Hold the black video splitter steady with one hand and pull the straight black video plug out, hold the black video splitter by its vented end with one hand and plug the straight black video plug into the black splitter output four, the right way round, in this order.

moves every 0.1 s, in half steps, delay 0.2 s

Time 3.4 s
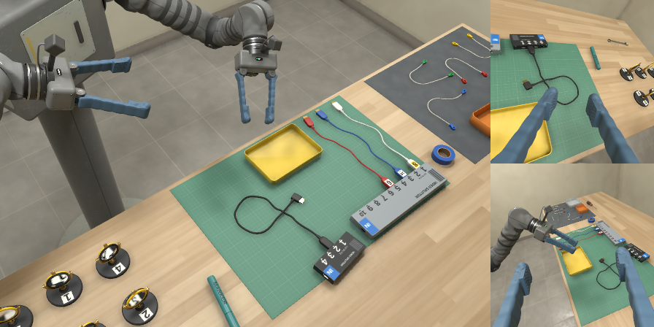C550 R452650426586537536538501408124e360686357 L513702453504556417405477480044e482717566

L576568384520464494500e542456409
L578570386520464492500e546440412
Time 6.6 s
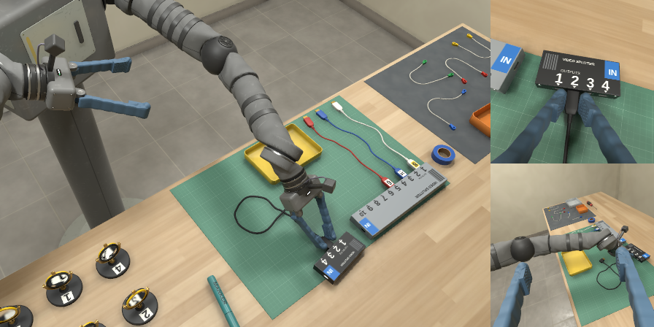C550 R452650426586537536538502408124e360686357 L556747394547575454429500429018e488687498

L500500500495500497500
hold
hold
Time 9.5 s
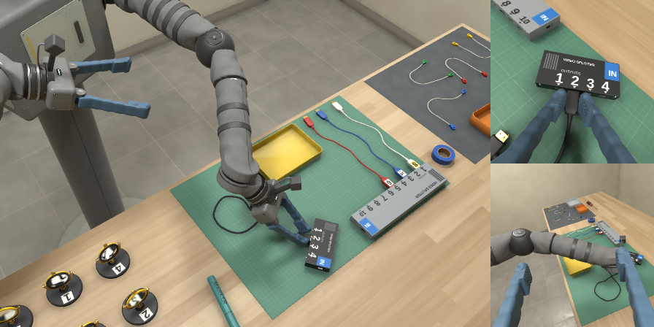C550 R452650426586537536538502408124e360686357 L542747398565574482476499403018e486676490

L481500502502474502500
hold
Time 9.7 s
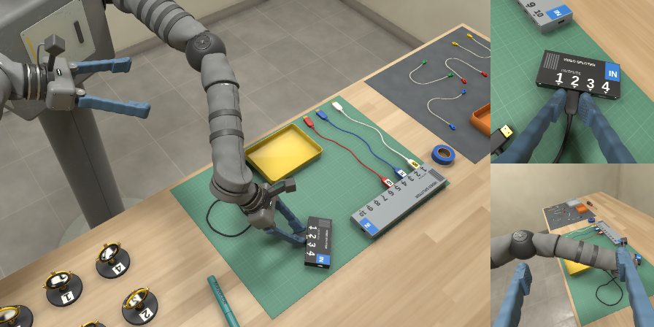C550 R452650426586537536538502408124e360686357 L540747399567574492488499401018e481673483

L496498501500494500500
hold
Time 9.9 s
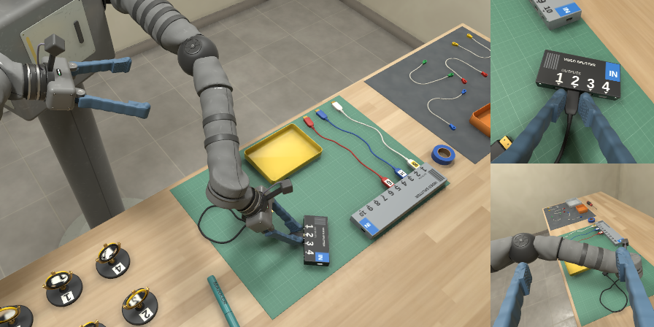C550 R452650426586537536538502408124e360686357 L539747399567574496495500400018e476672479

hold
L500496500
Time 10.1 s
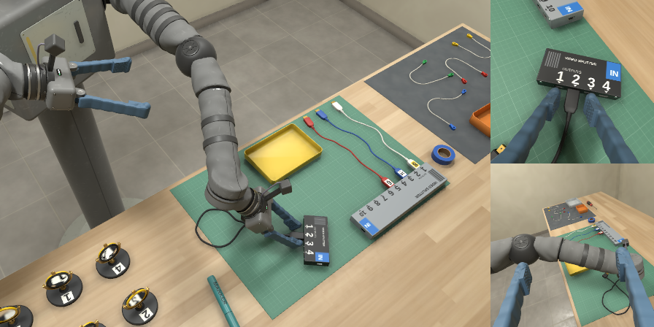C550 R452650426586537536538502408124e360686357 L538747399567574498497500400036e475673478

L498482500500506500500
R502504498 L498464500500514500500
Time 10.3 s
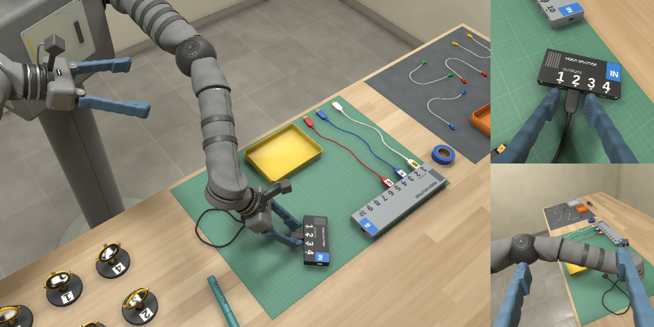C550 R452650426586537536538502408124e360686357 L538747399567574498497500400036e475672477

R518520494499502504500 L500456498500526500500
R538542486498506508500 L502458498498538498500
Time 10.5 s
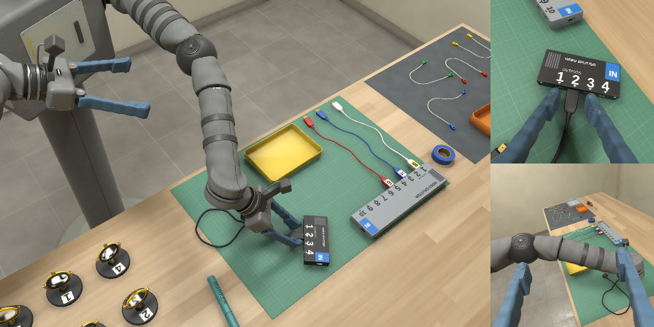C550 R452650426586537536538502408124e360686357 L538746399567574497496500400036e475672478

R565568475497510512500 L506464501497546497500
R582588469497512514500 L507470504497552497540
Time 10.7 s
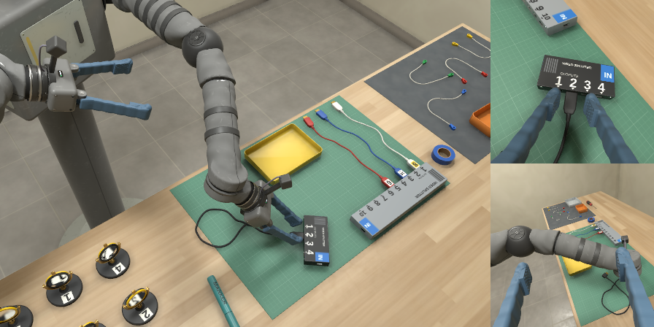C550 R453652425585538536538502407124e360686357 L538742399567574492489500401036e479668481

R594602465497514516500 L510474508495554497540
R598610462496516518460 L512476511495554497540
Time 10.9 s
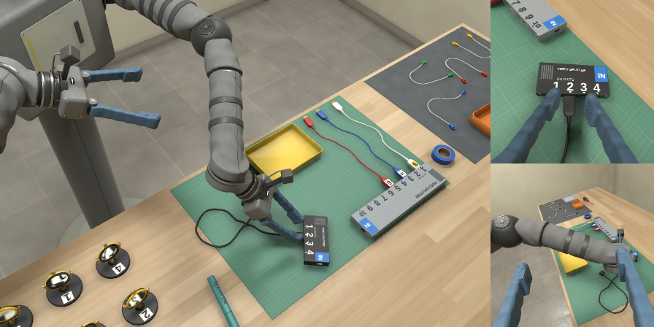C550 R458657423585541533536502407124e361687357 L538740399566573484477499403036e484665486

R601612460496516518460 L515480514495554497540
R601614460494516517460 L517482516497554497529
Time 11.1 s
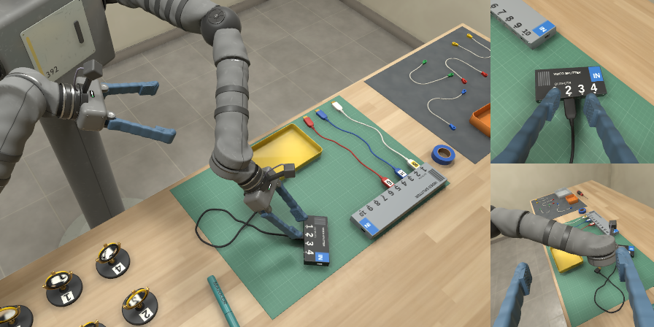C550 R465665421584544530532503405124e363689358 L539737400564572473463499407041e490662493

R601614460494516517500 L519486516497554497500
R600614462494516519460 L519488518497554497500
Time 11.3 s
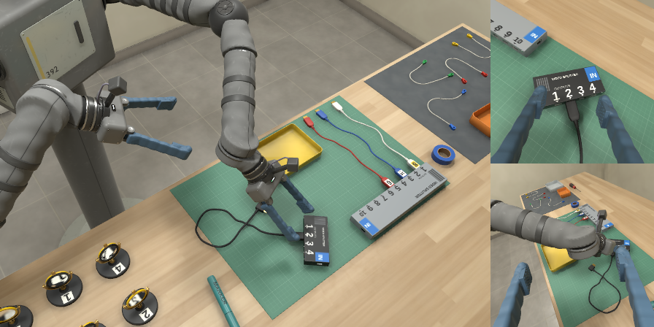C550 R473673418583549526528504404124e366692360 L540736401560571464450498413076e494661501

R600612462496518520460 L518492520494554499500
R600612464496518518460 L518496520494554499500
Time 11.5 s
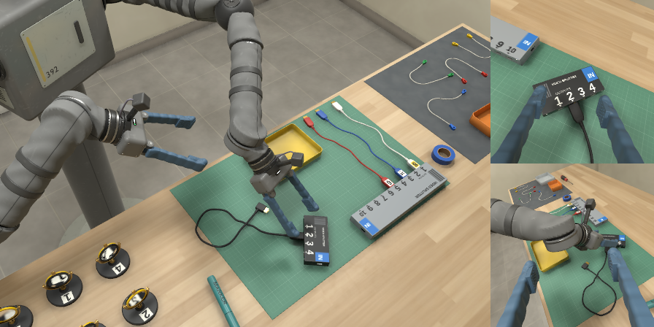C550 R481682415582553523524504403089e369694361 L542735402555571455438498421076e498661508

R600612464494518517462 L518496520494554499500e520500570
R599612466494516517500 L516498520495554497500
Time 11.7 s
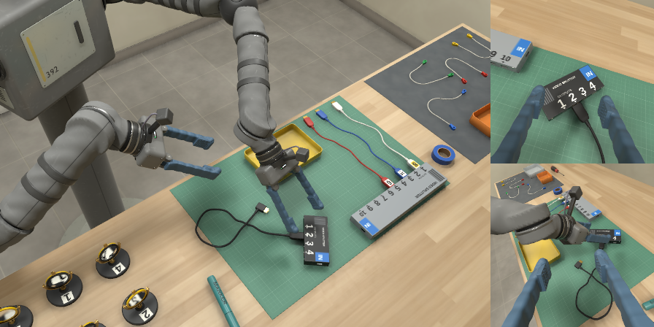C550 R487689412580556520521504402066e374695363 L543734403550570449430498429080e500661515

R597610466494516517500 L518498520495552497500
R593608469496516518500 L518500520495550497500
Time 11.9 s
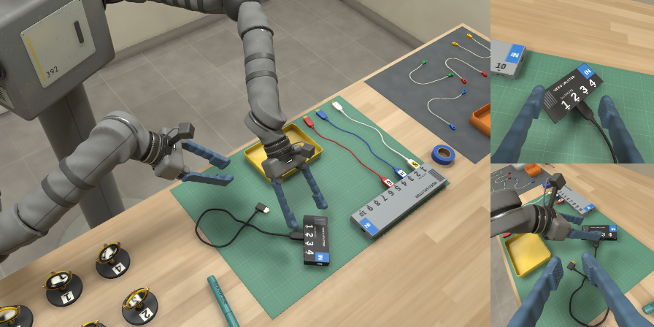C550 R497699409578561514515504401028e378697366 L544734405540569440418497442080e502662520

R590604470497516516500e569504542 L520500521495548497500
R590600472495514515500e570494538 L517500518495548497500
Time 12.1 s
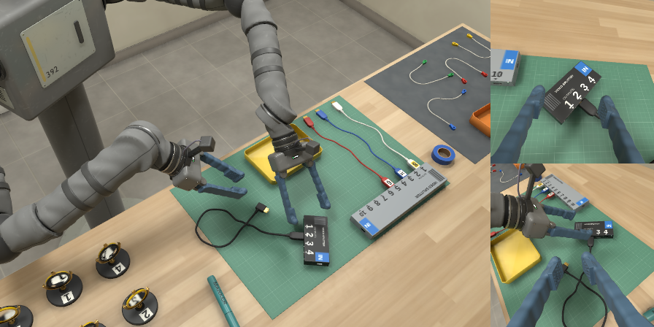C550 R504708406575565511511503401028e384698369 L545734407532568434411497454080e503662524

R589602474495514515500e572478536 L516504520495548497500
R593606477495514515500e579470542 L514506519495550497500
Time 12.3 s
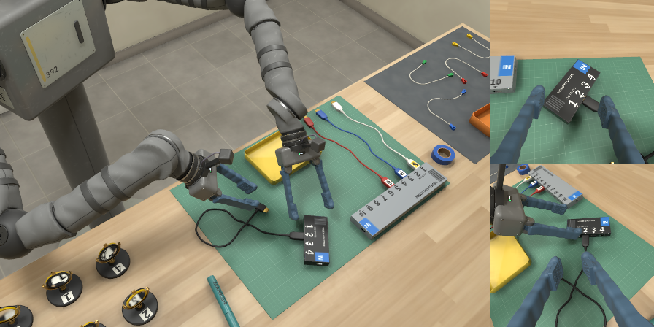C550 R511716404572569507507503400028e389699372 L547735408524567430406498466080e504663527

R586598480497514516500e579468544 L512508519495550497500
R573582485497512512500e570478546 L509510516495546497500
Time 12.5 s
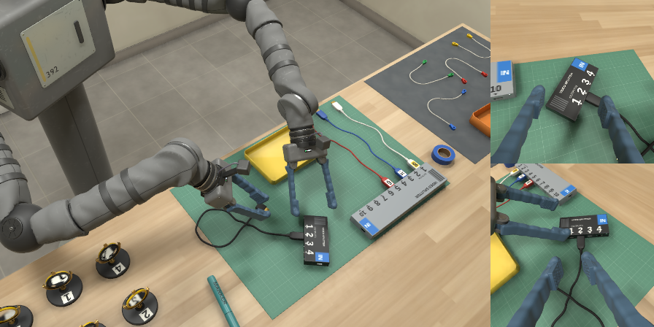C550 R516722403570571505505502400028e394698375 L548735409517567428403498475080e504667530

R550556488498510508500e549488537 L504508509495536497500
R528532494497506503500e527496524 L501506506
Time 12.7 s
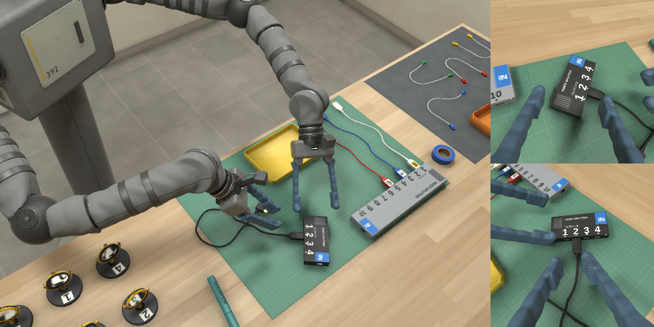C550 R525732401566575501500501400028e401696378 L550736411506566425400499491080e503673530

hold
R504504499
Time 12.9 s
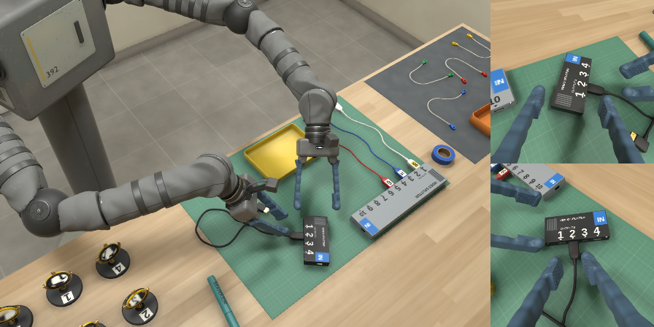C550 R529737400564577499498501400028e405694381 L550736412499565424400499500080e503677528

hold
hold
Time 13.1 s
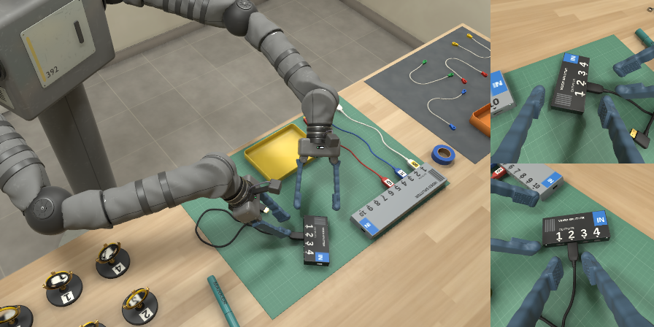C550 R530738400564577498497500400028e407694383 L550736412497564424400500503080e502678527

hold
R518518500502504502500e518490512 L503518488500502500500
R535536499501506504500e535486528 L506536481500506500500
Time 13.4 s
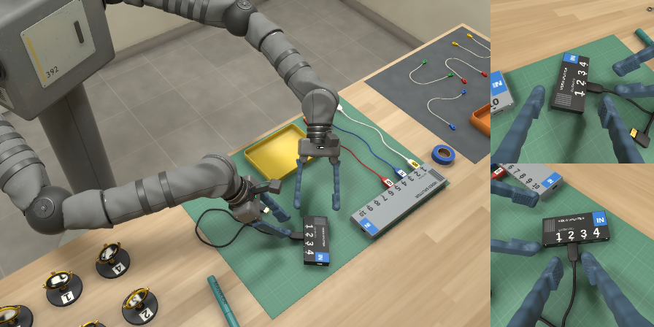C550 R530738400564577498497500400028e407694383 L550736412497564424400500503080e502678527

R544548497501508506500 L505548478
R540546496 L503548484498506500500
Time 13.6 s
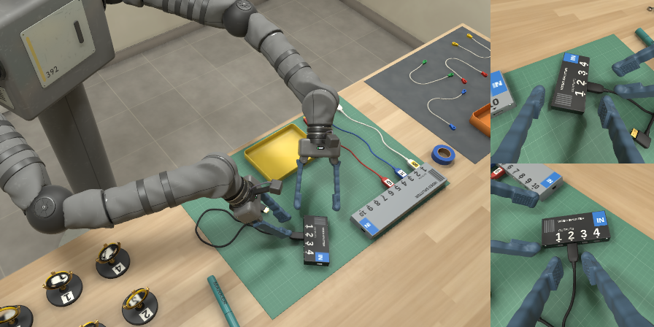C550 R531739400564577498496500400028e407694383 L550737412497564424400500504080e502678527

R529538496499506504500 L500540492
R521528498 L501532496500504498500
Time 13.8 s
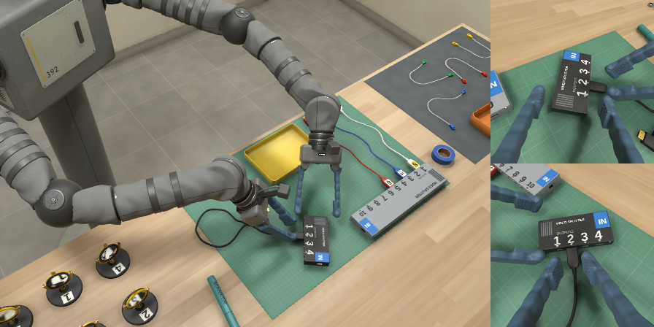C550 R535743399562578497494500400028e411693386 L551741410495564424400499506080e500681522

R513518499 L500518498500502498500
R504508499500502500500
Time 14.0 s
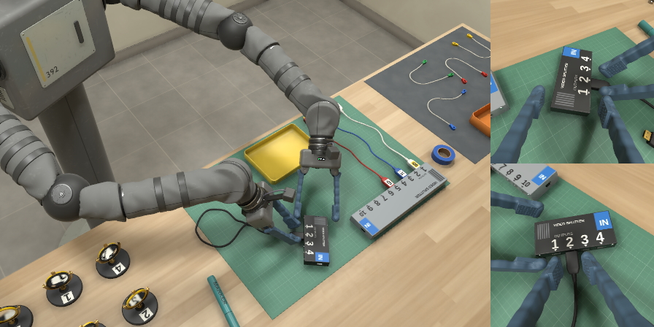C550 R537746399561579496493500400028e414693389 L550745409494564423400500507080e499683519

hold
R502500500500500500471
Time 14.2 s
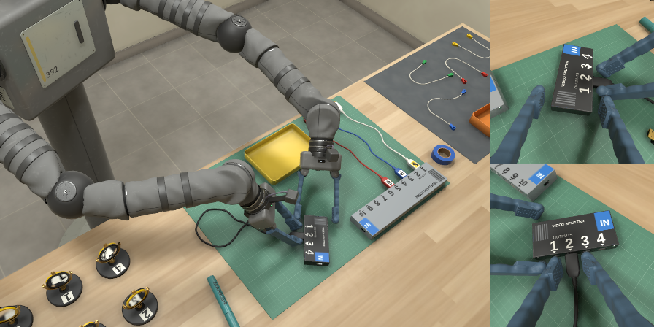C550 R538747399561579495492500400028e415693391 L551746409494564424400500508080e498684518

hold
hold
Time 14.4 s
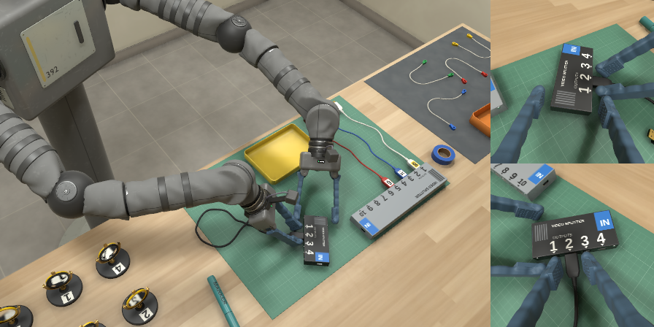C550 R538747399561579495492500400028e415693392 L550746409494564424400500508080e498684518

R500500500
hold
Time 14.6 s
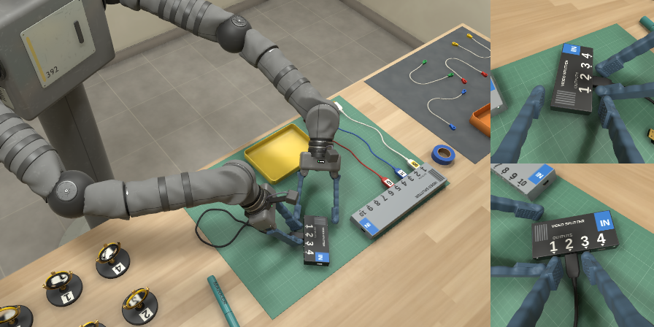C550 R538747399561579495492500400028e415693392 L550746409494564424400500508080e498684518

hold
hold
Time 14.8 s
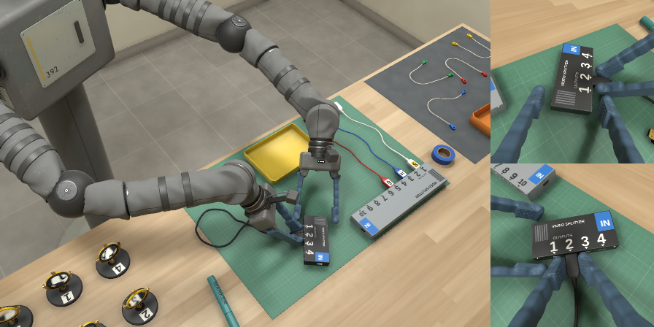C550 R538747399561579495492500400018e416693392 L550746409494564424400500508080e498684518

L499504494
L500506490500500500460
L498506489500500500460
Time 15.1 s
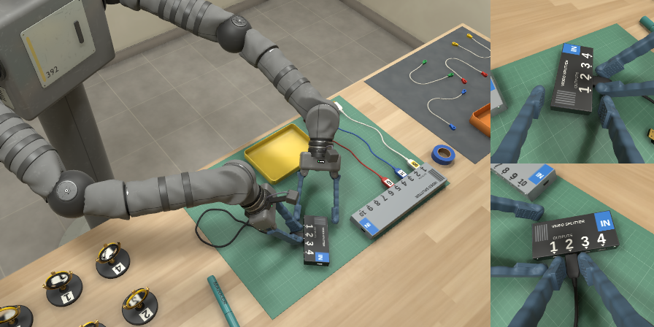C550 R538747399561579495492500400018e416693392 L551746409494564424400500508080e498684518

L499504494500500500460
hold
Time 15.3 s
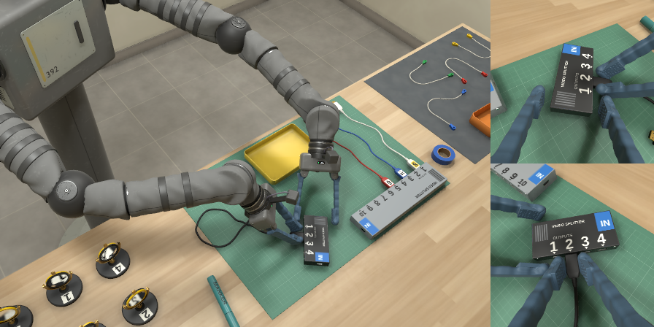C550 R538747399561579495492500400018e416693392 L550747408494564424400500508080e498684516

L500500498500500500460
L500500498500500500460
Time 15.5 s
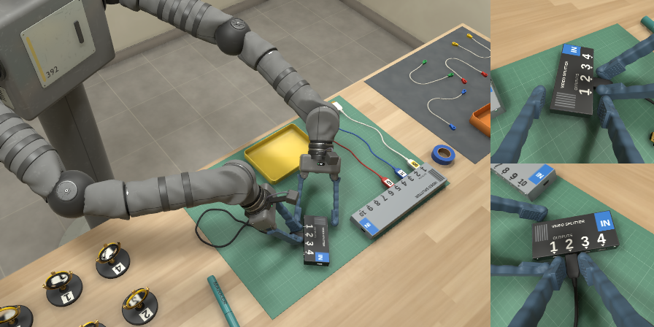C550 R538747399561579495492500400018e416693392 L550747408494564424400500508069e497685515

L500500498500500500490
L500500498500500500490
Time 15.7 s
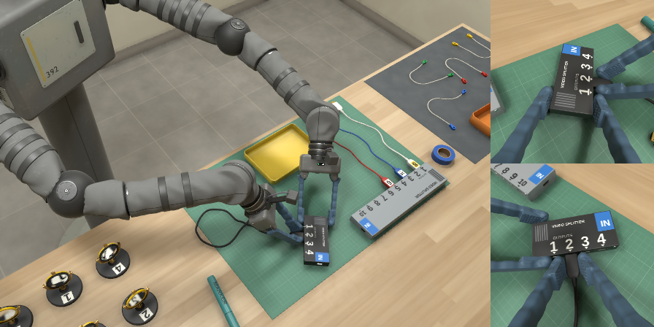C550 R538747399561579495492500400018e415693392 L550747408494564424400500508059e497685515

L500500500500500500490
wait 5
R496500501 L502500498500498500500
R494502501 L502502498
R487502501 L504502499500494500500
R483502502 L509504498
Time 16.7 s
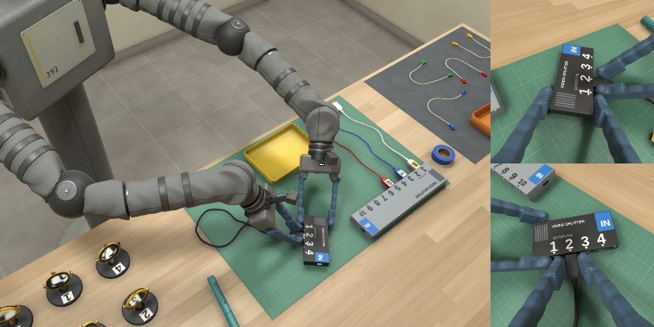C550 R538747399561579495492500400018e415693392 L550747408494564424400500508059e497685515

R479502504 L513504499500492498500
R476502505 L515504499500490498500
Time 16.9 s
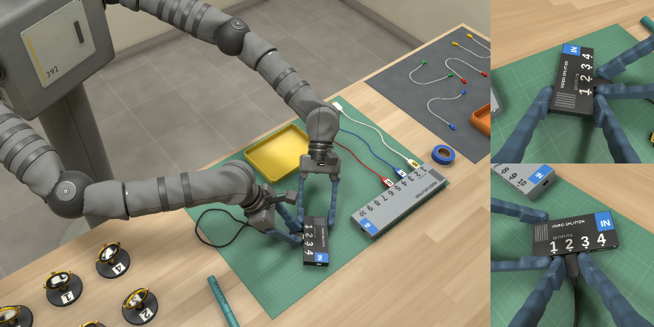C550 R538747399561579495492500400018e415693391 L550747408494564424400500508059e497685515

R468502505 L512502501
R464500505 L508502502
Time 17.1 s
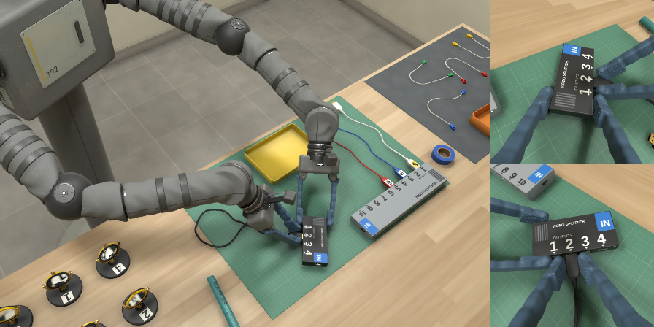C550 R537747399562578495492500400018e414694390 L550747408494564423400500508059e497685515

R471498500 L498502502500500500500
R483498494 L498502502500506500500
